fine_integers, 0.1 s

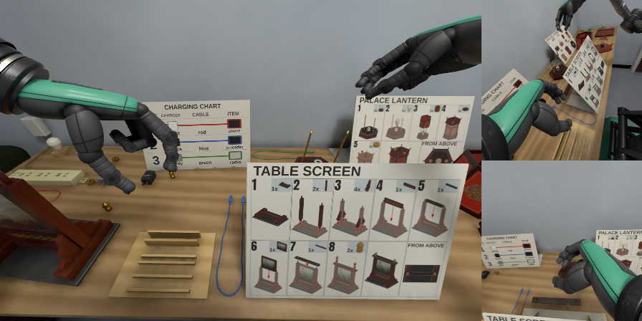R 487 -238 1181, 16 62 -77, 97 -25 1, 28, tips 15 25 125, 24 68 126, 6 68 125, -10 41 66, -22 39 59. L 334 126 1113, -24 -29 -93, -67 74 -6, 42, tips 15 -19 124, 24 -76 126, 6 -75 125, -10 -40 66, -22 -39 59. Base. Head 0 30. Camera 161 -2 1276, 78 0 -63, 0 -100 0
48744,-23805,118087,-20716,-16082,-7512,2817,1497,2485,12463,2351,6800,12579,641,6806,12529,-962,4065,6589,-2176,3946,5938,33438,12642,111326,9939,-26107,2752,4190,1472,-1854,12429,2361,-7561,12569,626,-7528,12549,-989,-4045,6605,-2164,-3949,5937,0,0,0,-5,5242

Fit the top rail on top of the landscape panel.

48716,-23660,118119,-20728,-16092,-7510,2864,1491,2494,12463,2348,6793,12576,637,6791,12528,-961,4065,6597,-2163,3948,5947,33411,12774,111308,9938,-26102,2775,4173,1482,-1846,12430,2358,-7565,12567,624,-7532,12545,-990,-4048,6619,-2146,-3912,5902,1245,-2856,16,-9,5241
